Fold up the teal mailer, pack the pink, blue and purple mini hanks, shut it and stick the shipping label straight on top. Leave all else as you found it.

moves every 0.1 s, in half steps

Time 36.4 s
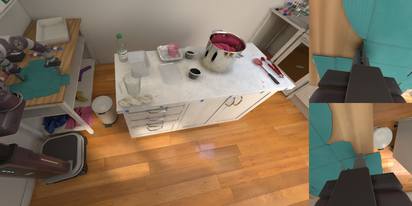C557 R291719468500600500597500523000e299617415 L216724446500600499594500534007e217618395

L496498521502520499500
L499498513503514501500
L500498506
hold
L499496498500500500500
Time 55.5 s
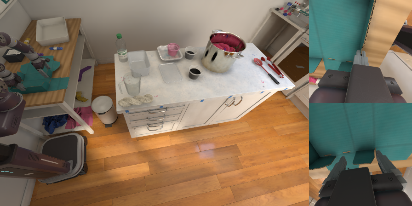C557 R271715457500600501478499598092e287606411 L246714409499600497521497402003e237594380

R504502483
R508472468500500500500
R509464455496500500500
R510470448493500499500
R510482448493500499500
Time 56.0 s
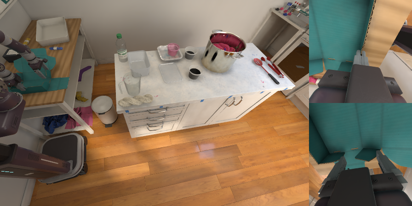C557 R273708449500600501478499598094e288598406 L246714409498600497521497402003e237595380

R512492445490500498492
R514504440
R515516437
R511524454496502500500
R506526474498502501490
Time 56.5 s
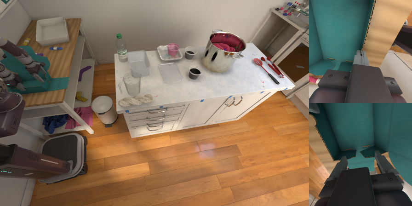C557 R276708437500600502479498598076e288591401 L246714409498600497521498402003e237595380

R503526488
R503522492495500498486
hold
hold
hold
L499504492496498500519
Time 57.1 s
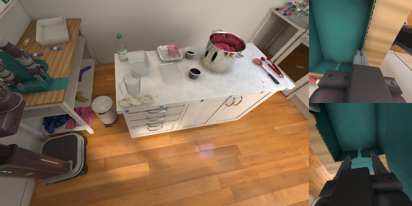C557 R276709436500600502479498598061e288592401 L246714409499600497521498402003e237595380

L497492493496496500500
L486454497497492499500
L468424501500486500494
L433444507502466499500
L401478513503444501495
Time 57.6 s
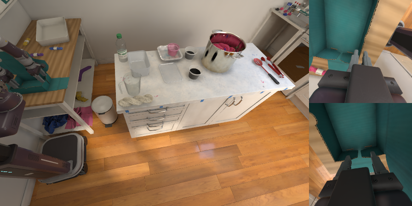C557 R276709436500600501479499598061e288592401 L238703409500600497534497406016e231586377

L387500515504432500500
L385508516504430500500
L388518513503428501500
L392528511501424502496
L394538510501422502500
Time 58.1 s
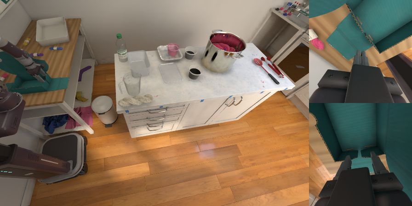C557 R276709436500600501479499598061e288592401 L211706412501600500580499441004e211588379

L394544510501424502495
L393546508501424502500
L399546508501426502500
L422552507501440502500
L452554505501460502500
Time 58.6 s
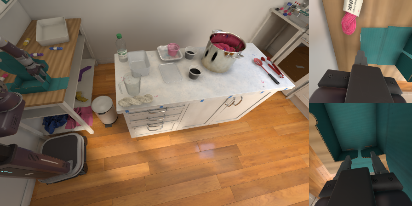C557 R276709436501600501479499598061e288592401 L183720415501600500600499510000e194602383

L478540500502480504500
L494524500
L500514500
L500512500500500500500
hold
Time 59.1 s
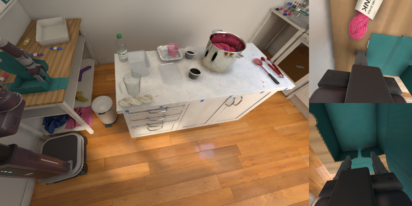C557 R276709436500600501479499598061e288592401 L180727415500600500598500519000e192608384

L500506500
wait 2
L504502498
L507500497500498500500
L513500499
L517496499
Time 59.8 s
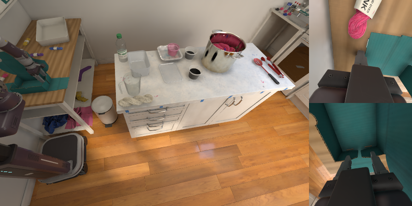C557 R276709436501600501479499598061e288592401 L181727415500600500598500519000e193608384

L515482500
L510464504
L518452506
L529444507
L541448509
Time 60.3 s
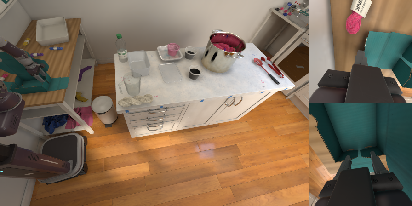C557 R276709436501600501479499598061e288592401 L185717415500600500598500520000e196599382

L540460507
L499492498
L457526492
L453552492
L472560495
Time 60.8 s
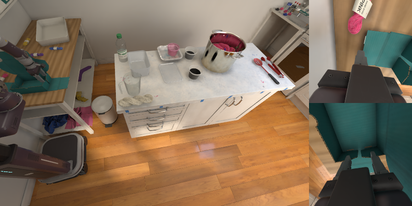C557 R276709436500600501479499598061e288592401 L183716415500600500598500520000e194601382

L488546497
L495526498
L498510501
hold
hold
hold
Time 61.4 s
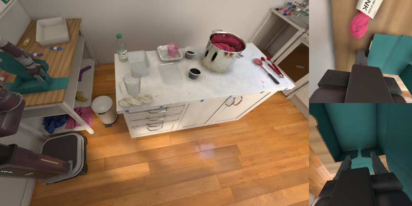C557 R276709436500600501479499598061e288592401 L180725415500600500598500519000e192607383

hold
hold
L503500501
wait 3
R501512497 L514500503
R501510497498500501504 L526498504
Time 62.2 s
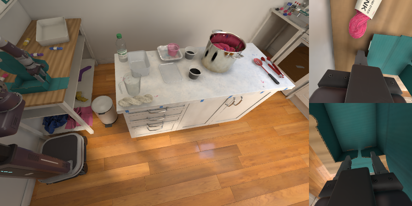C557 R276709436501600501479499598061e288592401 L181726415500600500598500520000e193607384

R502508499 L528472504
L522442501
L530424505
R502508499 L540420507500500500500
L550424511
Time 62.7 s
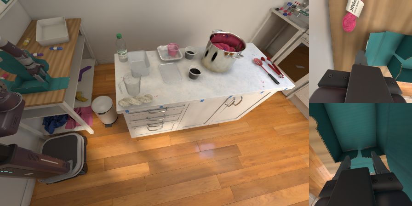C557 R276708436500600501479499598064e288592401 L189711416500600500598500520000e199594381

L559432512
L568442512
L573452513499500498514
L572464515
L569474514499500498521
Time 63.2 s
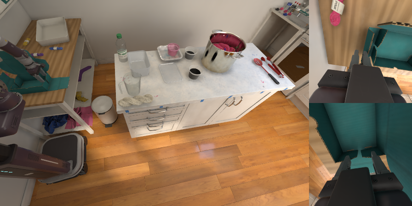C557 R276708436500600501479499598065e288592401 L206697420500600500598500520014e211584378

L565488514502500499500
L560502514506500500520
L552516515514500498500
L542530517523500497516
L531542517532500498500
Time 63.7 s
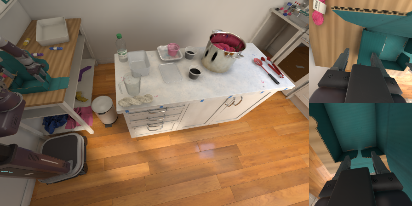C557 R276708436500600501479499598065e288592401 L221698424500599510598498520070e220584378

L525548518536500498507
L518550516535502496500
L517548515533502497492
L512538512528500505500
L508532508524498511488
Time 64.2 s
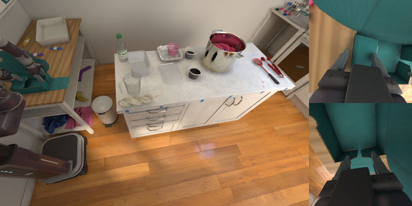C557 R276708436500600501479499598065e288592401 L226711429501592540598491518069e224593380

L498530505521498513500
L491534504518498512493
L486538504516496513500
L485534500514496512488
L484520498508498508500
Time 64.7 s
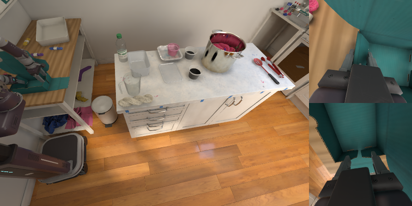C557 R276709436500600500479500598064e288592401 L224719430490584554598499520038e228603382

L485512495503500503491
L485502495
L487496495498500501488
L488494497
L490494496
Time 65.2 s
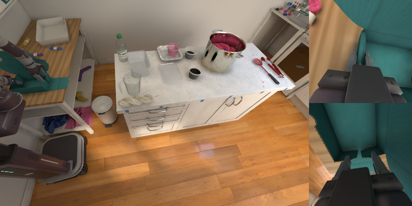C557 R276708436500600500479500598065e288592401 L222720429491583555598498519023e226604382

hold
L495498498
R500508496
L495500498500500504490
L495500498502500504490
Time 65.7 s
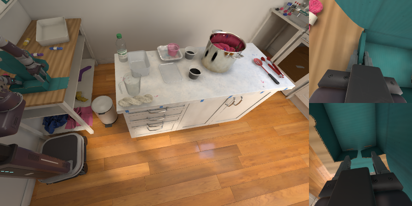C557 R276708436500600501479499598065e288592401 L221719429490583555598499519019e226604382

L495500498501498502490
L497500499499498503491
L497498499500500504491
L497498499500500504491
hold
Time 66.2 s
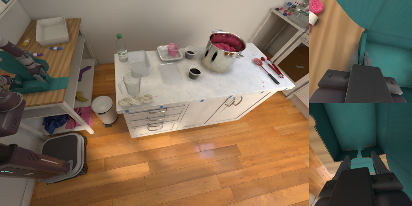C557 R276709436500600501479499598065e288592401 L221719429490583555598499520016e225604382

hold
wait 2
L497498499501500497500
L495494498501500493500
L495494498501500493500
L497494497501500491500
